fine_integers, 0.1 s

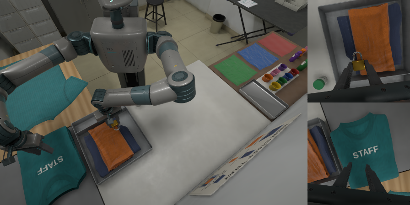R 644 -343 969, 0 0 -100, 12 -99 0, 46. L 479 -43 911, 0 0 -100, 53 -85 0, 39. Base. Camera 833 168 1715, -52 2 -85, 2 100 1
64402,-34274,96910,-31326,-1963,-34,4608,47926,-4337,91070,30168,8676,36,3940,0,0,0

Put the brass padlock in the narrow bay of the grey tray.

64467,-34259,96875,-31329,-1961,-34,4608,48012,-4301,91078,30175,8673,50,3263,-302,-194,-3
